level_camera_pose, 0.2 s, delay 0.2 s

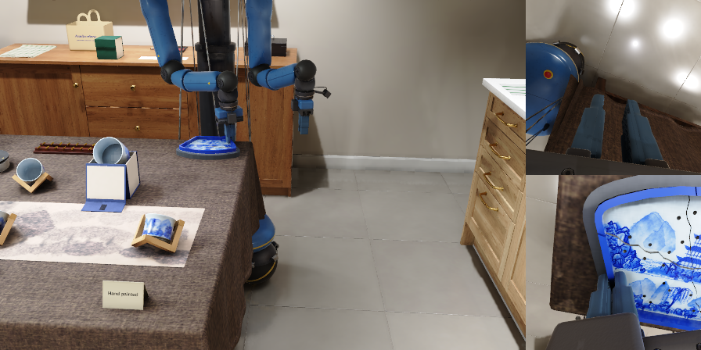R -121 698 1815, 2 100 1, -94 2 -34, 5. L 153 657 1811, 0 100 0, 13 0 -99, 22. Base. Camera 1515, 0 42 91, 100 0 0
R470675704502600501406502466005 L538664703500600500513500401022 B500500500

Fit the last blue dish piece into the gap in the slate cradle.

R470675704499600500406499466000
